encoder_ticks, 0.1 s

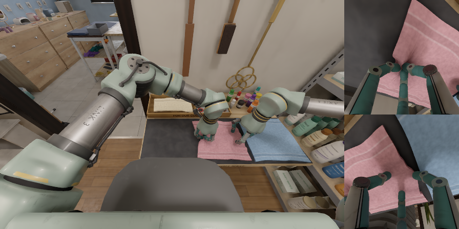R joints 106 67 -123 118 -111 78 -4, 402 -339 33, 0 12 -99, -86 -50 -6, 53, tips 0 -34 147, 30 18 147, -29 17 146. L joints 99 -14 -115 84 -98 72 44, 405 -166 17, 1 -4 -100, 87 -49 2, 2, tips 0 10 143, 7 -6 142, -7 2 140. Torso joints 268. Base. Head 0 49. Camera 103 -4 540, 66 0 -75, 0 -100 0
3249,2810,653,3386,789,2936,1998,53,0,-34,147,30,18,147,-29,17,146,3171,1885,734,3002,928,2872,2550,2,0,10,143,7,-6,142,-7,2,140,268,0,0,2048,2048,2601

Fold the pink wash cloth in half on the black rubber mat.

3241,2815,651,3380,787,2927,1991,52,0,-34,146,30,18,147,-29,17,146,3170,1884,734,3002,928,2871,2550,18,0,-10,130,-18,11,121,17,10,122,268,0,0,2048,2047,2601
